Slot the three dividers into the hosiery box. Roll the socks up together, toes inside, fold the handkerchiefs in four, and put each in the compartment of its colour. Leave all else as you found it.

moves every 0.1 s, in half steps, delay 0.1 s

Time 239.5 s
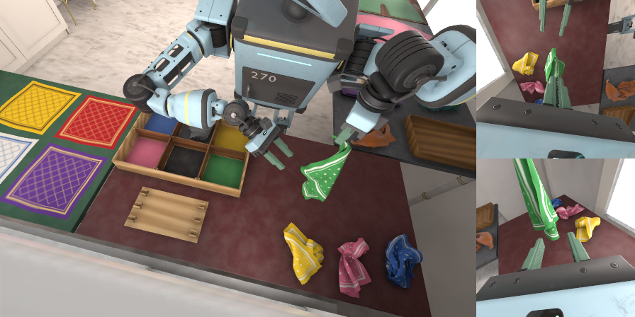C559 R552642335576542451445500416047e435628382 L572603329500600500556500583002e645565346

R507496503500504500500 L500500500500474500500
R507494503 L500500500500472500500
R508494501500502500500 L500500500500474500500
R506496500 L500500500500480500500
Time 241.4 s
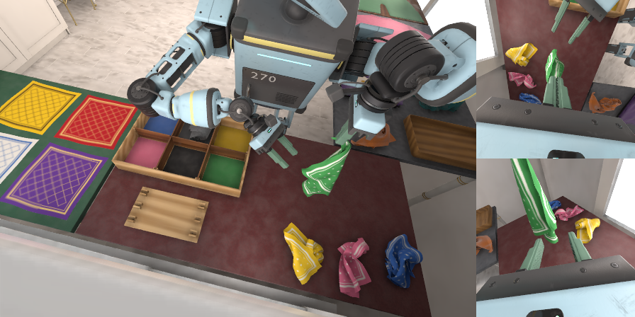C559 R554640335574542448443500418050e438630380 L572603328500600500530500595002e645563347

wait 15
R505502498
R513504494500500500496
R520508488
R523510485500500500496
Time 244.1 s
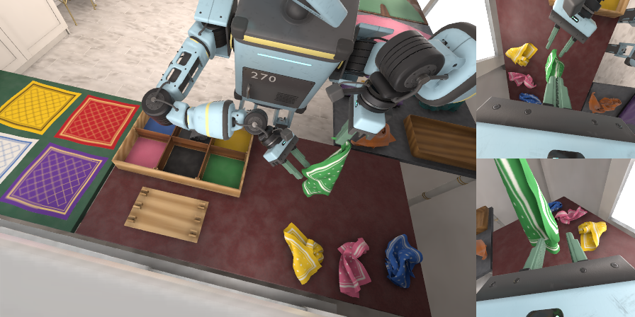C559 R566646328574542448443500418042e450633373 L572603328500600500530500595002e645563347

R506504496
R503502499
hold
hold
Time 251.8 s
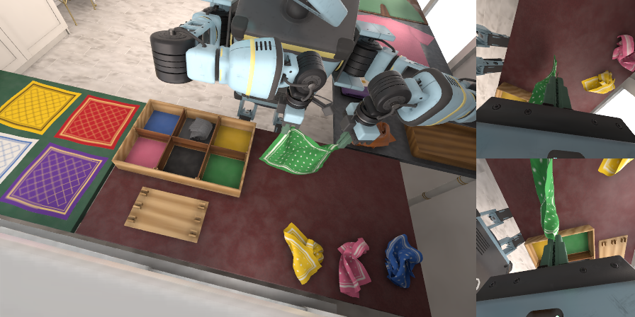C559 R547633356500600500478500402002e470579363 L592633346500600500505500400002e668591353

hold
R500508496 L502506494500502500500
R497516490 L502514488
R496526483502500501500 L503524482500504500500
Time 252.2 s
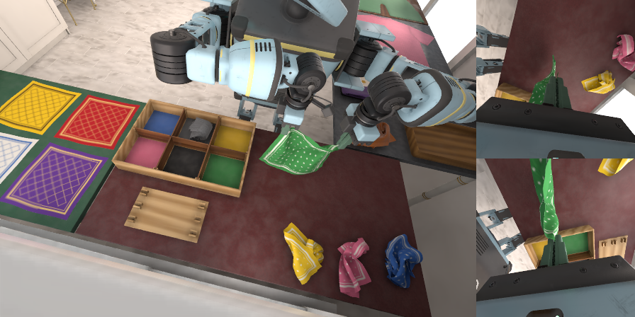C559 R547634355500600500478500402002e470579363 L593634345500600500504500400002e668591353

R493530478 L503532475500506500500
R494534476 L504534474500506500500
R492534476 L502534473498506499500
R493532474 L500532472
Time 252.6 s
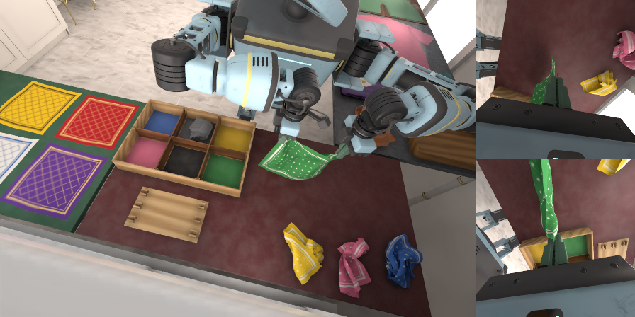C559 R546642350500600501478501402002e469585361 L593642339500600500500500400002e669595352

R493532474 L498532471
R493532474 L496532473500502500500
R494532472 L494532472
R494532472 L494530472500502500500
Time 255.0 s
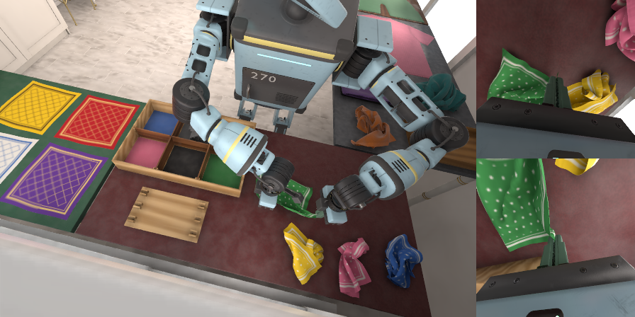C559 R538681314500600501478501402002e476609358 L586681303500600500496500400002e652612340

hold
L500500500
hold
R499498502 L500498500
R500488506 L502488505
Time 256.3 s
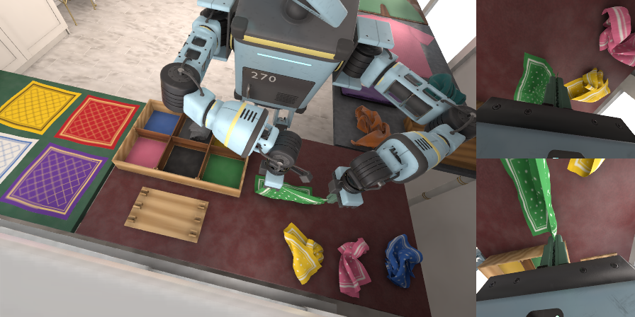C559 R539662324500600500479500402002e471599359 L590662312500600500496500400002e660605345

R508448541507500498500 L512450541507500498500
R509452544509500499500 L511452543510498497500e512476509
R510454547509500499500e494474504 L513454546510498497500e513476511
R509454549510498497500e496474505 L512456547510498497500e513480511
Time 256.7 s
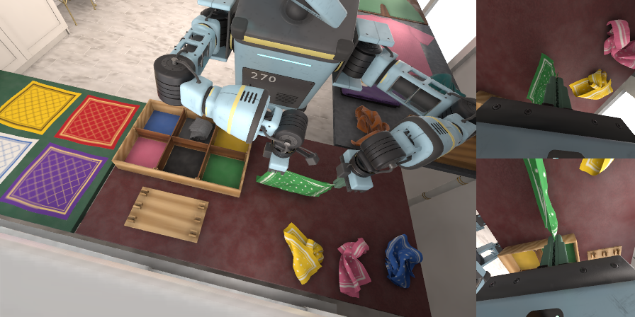C559 R541651333501600504478505403002e468593360 L593651322501600505496505400002e664600347

R511454549510498497500e496476505 L512454547510498497500
R511458549511500498500 L512456547510498497500
R509456549509500499500 L512456547510498497500
R511454549509500499500 L511456549510498497500
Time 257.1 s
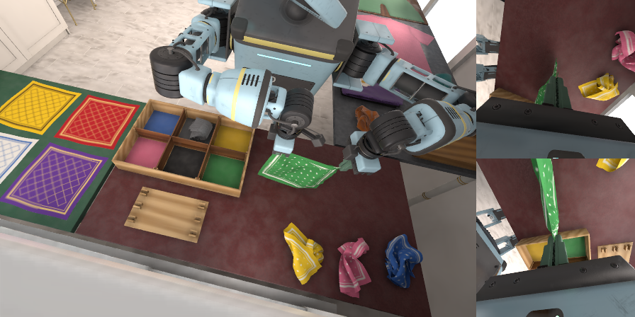C559 R543641344503599511478512403002e468588361 L595641332502599511498511401002e666596350

R512460554511500498500 L512460554511498498500
R513466556512500496500 L513466556514500497500
R513472561514498497500e501488503 L514472559515500495500
R514478563516498498500 L514478563515500495500
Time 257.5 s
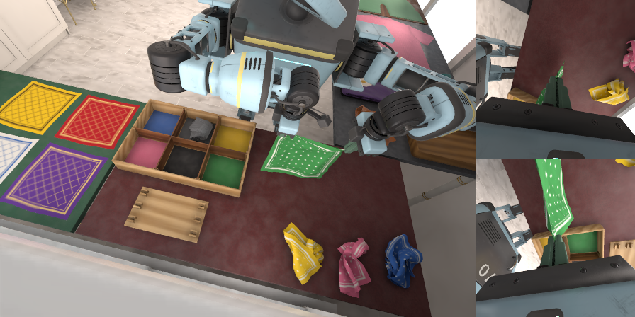C559 R546633356504598519479519404002e467585362 L598633344504598519499519402002e669594353

R514484563517500496500 L514484563516500498500
R512490554514500497500 L512490552514500497500
R507492537510500497500 L507492537510500497500
R504496519 L503494520507500498500e503494503
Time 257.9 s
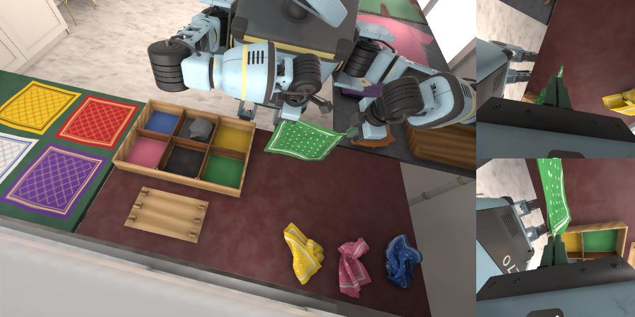C559 R548630368506596529479529407002e468584362 L601630356507596528500528404002e671593355

Le501492503
hold
hold
hold
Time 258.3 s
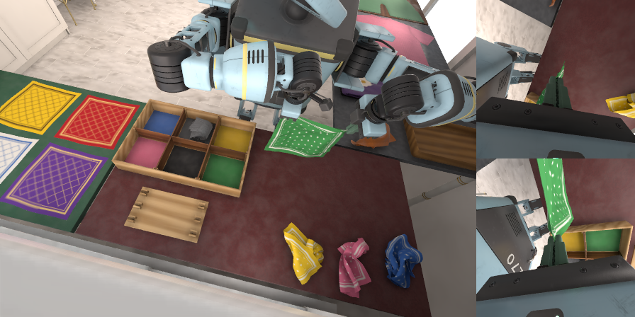C559 R548629370507595530479531407002e468585362 L601629358507595531500531405002e672591356

hold
hold
hold
hold
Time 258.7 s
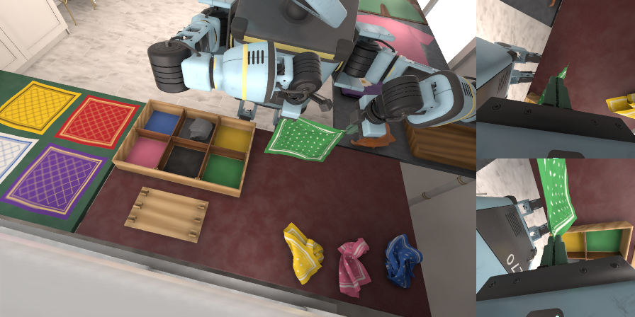C559 R548630370507595530479531407002e468585362 L601629358507595531500531405002e672591356

hold
hold
hold
hold
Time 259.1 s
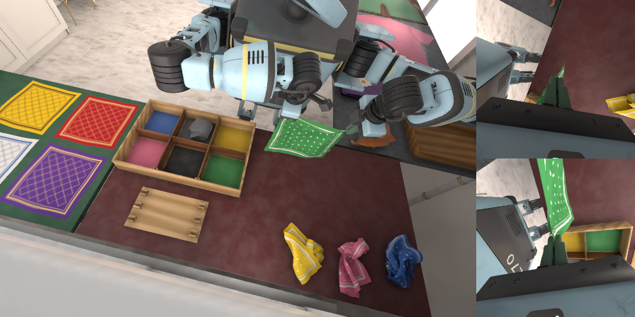C559 R548630370507595530479530407002e468585362 L601629358507595531500531405002e672591356

hold
hold
hold
hold
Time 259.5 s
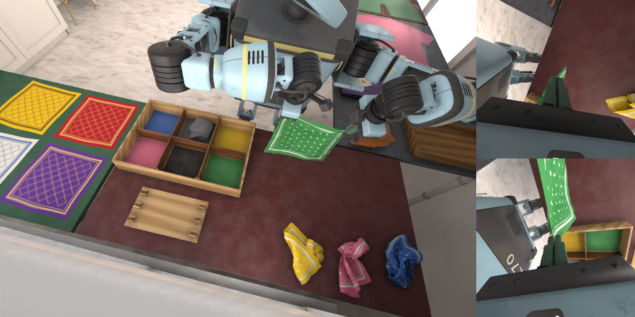C559 R548630370507595530479530407002e468585362 L601629358507595531500531405002e672591356

hold
hold
R500510496 L500514496
R501524487 L496526488498500499500
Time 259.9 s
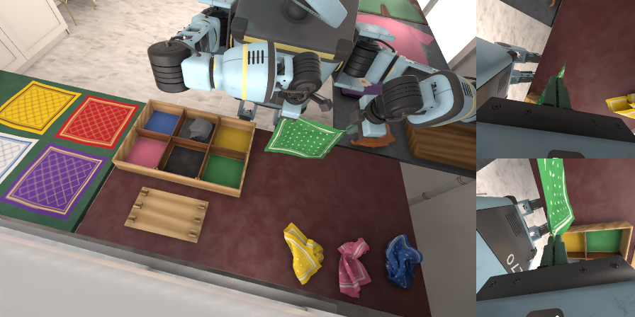C559 R548630370507595530479530407002e468585362 L601629358507595530500531405002e672591356

R497536475 L494538476
R495542464497500501500e499516497 L490544464496500500500
R491538451490500503500 L488540453489500502500
R487532444483500504500 L489532444484500502500
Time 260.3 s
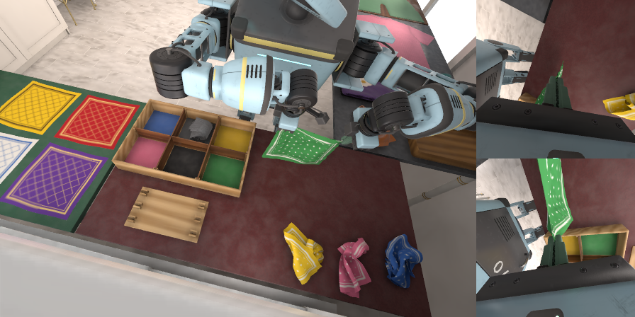C559 R547638362506596527479528406002e468589361 L599639350506596527500527404002e670595353

R486530441483500504500 L488530442483500504500
R485530443484500502500 L488530442483500504500
R488536448486500503500 L488536446484502502500
R489542451486502503500 L489542451486502503500
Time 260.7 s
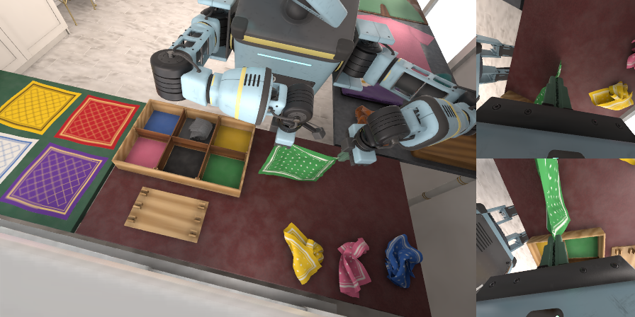C559 R545644351504598517479517404002e468590361 L597644339504599517499517401002e668597352

R490546453486502503500e501512498 L492546454486502503500
R489546455488500504500e503508499 L492546454487502501500
R489546455488500504500 L491544456489502502500
R489546455489500502500 L491546456488504504500
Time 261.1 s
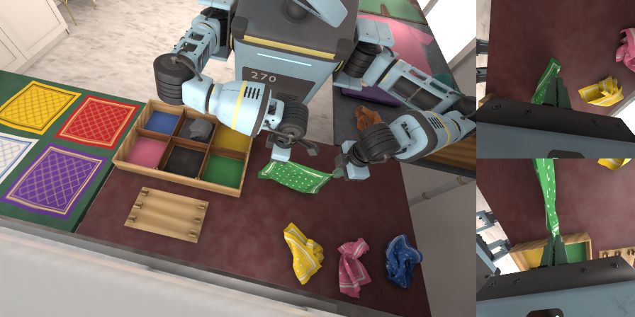C559 R543654341501600508478508403002e468593360 L594654329502600507497507400002e666601350

R489546457489500502500 L491546456489502502500
R489546457490500503500 L491544456491502501500e487510489
R489544457 L491544456
R489546457 L493546457
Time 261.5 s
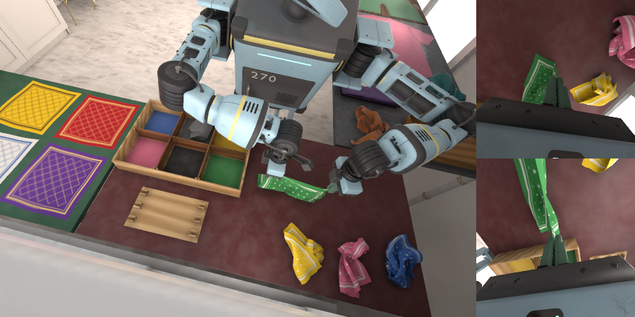C559 R540664331500600501478501402002e469598360 L592664319501600501495501400002e664604348

R491544458 L492546459
R491546458 L492546459
R489546457 L492544459
R490542460e516520498 L492542459
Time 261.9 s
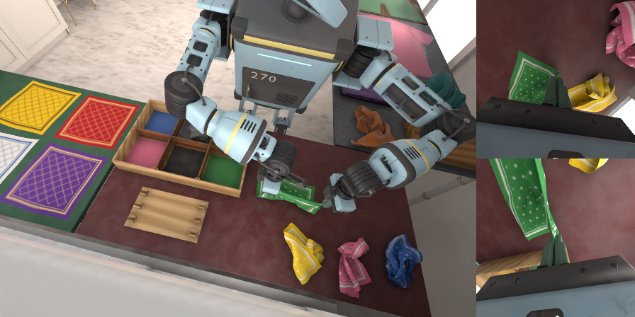C559 R538676320500600501478501402002e473606359 L590675309500600501495501400002e657610343

R491534467 L494534466
R493526478 L496526477
R497512490 L498512489
R499502497 L501504496498500499500
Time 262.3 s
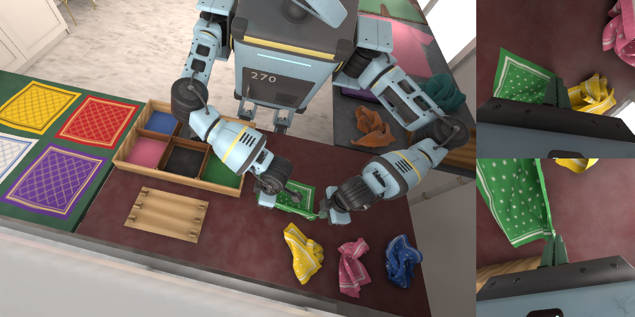C559 R537681315500600501478501402002e475609358 L589681303500600501496501400002e654612342

L502500501
L502500501
hold
hold
R500488504 L500488504
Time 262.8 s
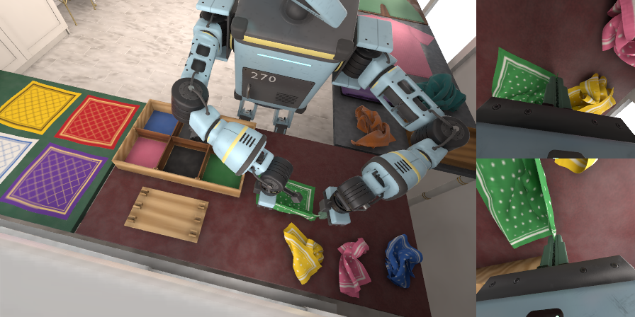C559 R537681315500600500478500402002e475609358 L589681303500600500495500400002e654612341

R503476508 L503476510
R504462512 L503462514e511478504
R506454517 L502454518e513474505
R505448519 L503450520e514476508
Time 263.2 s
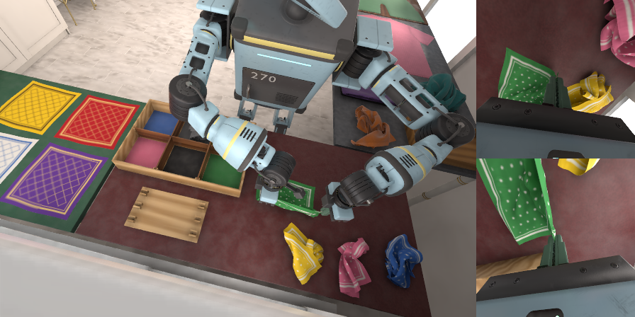C559 R538675317500600500478500402002e474606358 L589675305500600500495500400002e656610342

R505448519 L504450523
R507450522 L502450522
R507454526 L503454525
R509454527 L504452527
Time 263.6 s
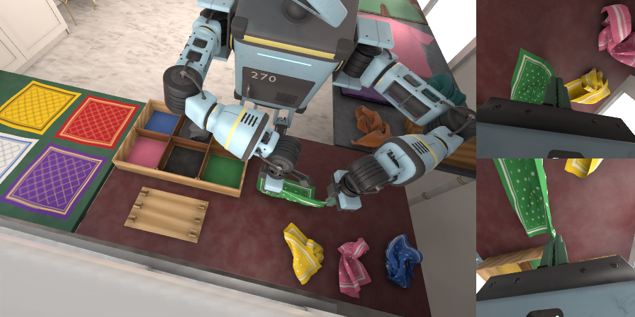C559 R539664322500600500478500402002e472600359 L590664310501600500496500400002e659605344

R506454528e492468503 L506454530
R507456531e492468505 L507456531
R507454531e492472505 L507456531
R507454531e493470506 L506454530
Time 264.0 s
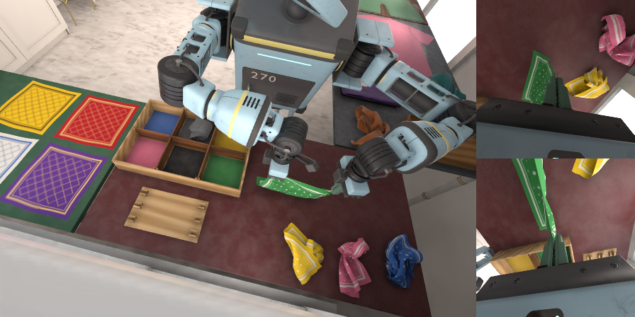C559 R541654328500600500478500402002e470594360 L591654317501600499495500400002e662601346

R506458528 L504458527502500501500
R505462521 L503462520
R503474514 L503476514
R502486505 L502486507
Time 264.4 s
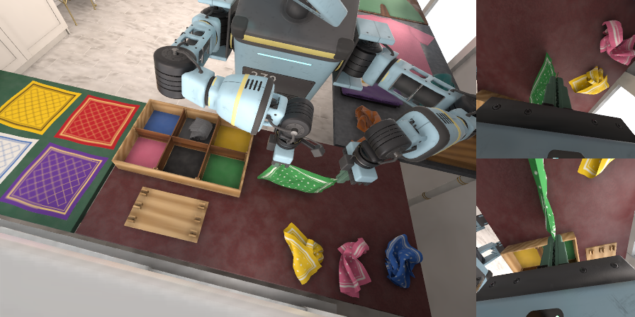C559 R542646334499600500478500402002e469588361 L593646323500600500496500400002e664598348

R501496503
hold
hold
hold
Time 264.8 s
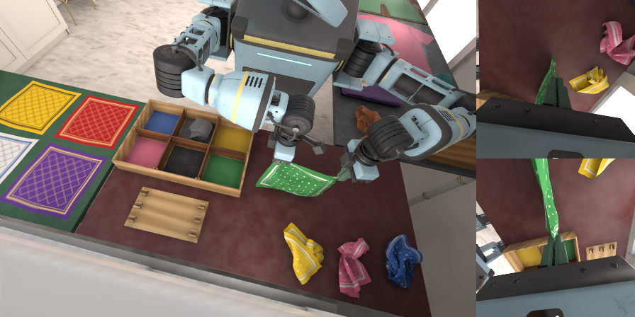C559 R542645334500600500478500402002e469587361 L593645323500600500495500400002e665597349

hold
hold
hold
hold
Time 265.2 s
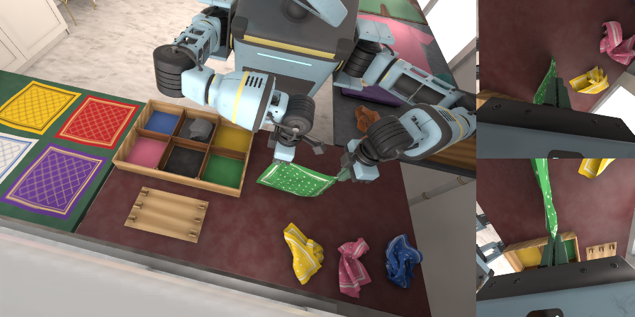C559 R542645334500600500478500402002e469587361 L593645323500600500495500400002e665597349

hold
hold
hold
hold
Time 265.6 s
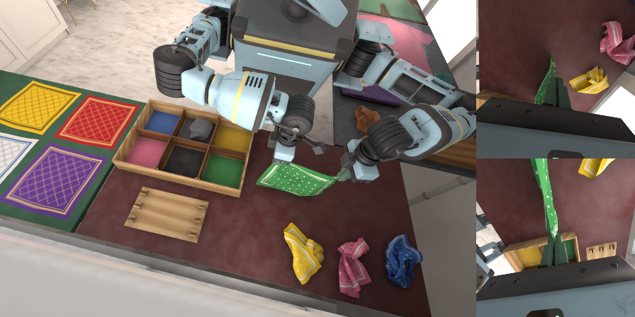C559 R542645334500600500478500402002e469587361 L593645323500600500495500400002e665597349

hold
hold
hold
R500490500 L500490500
R501480503 L501480503
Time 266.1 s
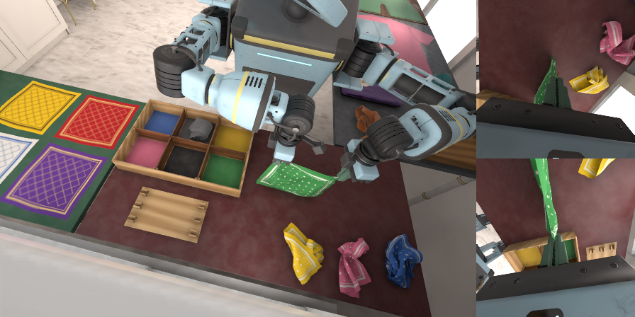C559 R542644334500600501478500402002e469587361 L593644323500600500495500400002e665597349

R502472507499498497500 L500470504
R502468511 L502466511
R503468520500500500500 L503470520498500499500
R506474530 L506476528e513486511
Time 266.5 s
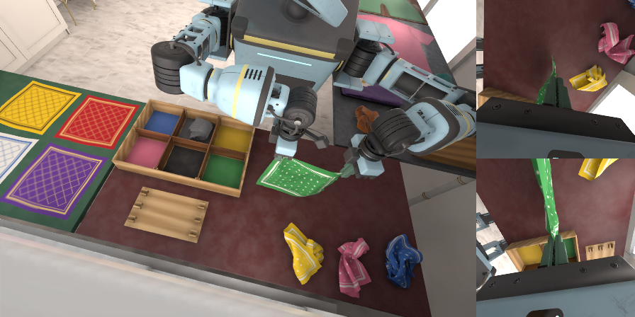C559 R542638336501600500479500402002e469584362 L593638325500600500496500400002e665595349

R510484536 L508484535e518486515
R509490538 L508490540
R510492540 L508492540
R508498540 L508496540502500501500
